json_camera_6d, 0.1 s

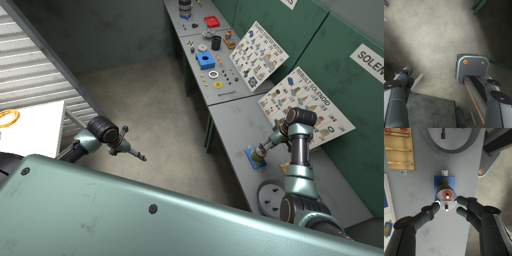R 363 95 759, -11 55 83, -92 26 -29, 31, tips 0 -24 146, 12 24 147, -12 24 147. L -288 122 716, 0 50 87, 97 21 -12, 126, tips 0 75 145, 12 -74 147, -12 -74 147. Base. Camera 1660, 0 -50 -86
{"right": {"position": [0.363, 0.095, 0.759], "rotation": [0.369, 0.797, -0.478, -0.923, 0.255, -0.286], "gripper": 0.031, "thumb": [0.000, -0.024, 0.146], "index": [0.012, 0.024, 0.147], "middle": [-0.012, 0.024, 0.147]}, "left": {"position": [-0.288, 0.122, 0.716], "rotation": [0.245, -0.839, 0.486, 0.969, 0.213, -0.122], "gripper": 0.126, "thumb": [0.000, 0.075, 0.145], "index": [0.012, -0.074, 0.147], "middle": [-0.012, -0.074, 0.147]}, "base": [0.000, 0.000, 0.000]}

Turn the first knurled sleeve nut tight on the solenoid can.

{"right": {"position": [0.361, 0.099, 0.763], "rotation": [0.519, 0.741, -0.426, -0.847, 0.381, -0.371], "gripper": 0.032, "thumb": [0.000, -0.025, 0.146], "index": [0.012, 0.024, 0.147], "middle": [-0.012, 0.024, 0.147]}, "left": {"position": [-0.288, 0.122, 0.717], "rotation": [0.245, -0.839, 0.486, 0.969, 0.213, -0.122], "gripper": 0.126, "thumb": [0.000, 0.075, 0.145], "index": [0.012, -0.074, 0.147], "middle": [-0.012, -0.074, 0.147]}, "base": [0.000, 0.000, 0.000]}
